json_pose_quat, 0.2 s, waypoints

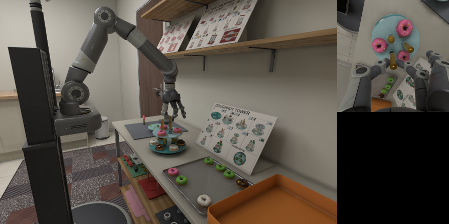R 535 -129 963, 4 2 -100, 93 37 4, 13, tips 0 -18 176, 30 95 176, 0 18 177, -30 97 176. Base. Camera 52 -991 1246, 46 85 -24, 88 -48 0
{"arm": {"position": [0.535, -0.129, 0.963], "rotation": [0.010, 0.559, 0.829, 0.019], "gripper": 0.013, "thumb": [0.000, -0.018, 0.176], "index": [0.030, 0.095, 0.176], "middle": [0.000, 0.018, 0.177], "ring": [-0.030, 0.097, 0.176]}, "base": [0.000, 0.000, 0.000]}

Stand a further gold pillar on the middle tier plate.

{"arm": {"position": [0.533, -0.129, 0.951], "gripper": 0.000, "thumb": [0.000, -0.010, 0.173], "middle": [0.000, 0.005, 0.173]}}
